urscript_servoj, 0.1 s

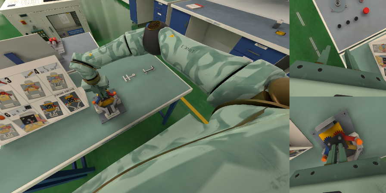R joints 96 4 -109 72 -109 86 59, 508 0 78, 0 -1 -100, -30 -96 1, 8. L joints 106 119 -89 126 -144 103 26, 279 596 231, 29 36 -89, 79 -61 1, 44. Torso joints 355. Base. Camera 121 -37 529, 47 -29 -83, -52 -85 0
servoj([1.6769, 0.0735, -1.9084, 1.2497, -1.9013, 1.4999, 1.0243]) # right
rq_move(238) # right
servoj([1.8420, 2.0760, -1.5533, 2.2007, -2.5056, 1.8021, 0.4566]) # left
rq_move(153) # left
set_torso([0.355])
set_base([0.000, 0.000, 0.0000])

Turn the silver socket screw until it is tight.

servoj([1.6571, 0.0749, -1.8762, 1.2443, -1.9411, 1.5277, 1.4579]) # right
rq_move(255) # right
servoj([1.8424, 2.0759, -1.5550, 2.1986, -2.5050, 1.8000, 0.4561]) # left
set_base([0.000, 0.000, 0.0001])
